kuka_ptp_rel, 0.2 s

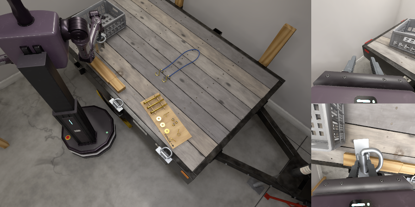R joints 11 -6 17 92 -28 -104 54, 488 -257 966, -2 5 -100, -67 -74 -2, 24. L joints -19 54 -34 113 31 -21 29, 481 272 1004, 91 -3 -41, -12 -97 -21, 44. Torso joints 918. Base. Camera -886 -466 2246, 47 -11 -88, -16 -99 4

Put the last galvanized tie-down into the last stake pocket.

R: PTP_REL {A1 2.51, A2 -0.98, A3 -2.35, A4 -2.24, A5 -3.81, A6 -0.94, A7 -6.62}
R: GRIP(0.0)
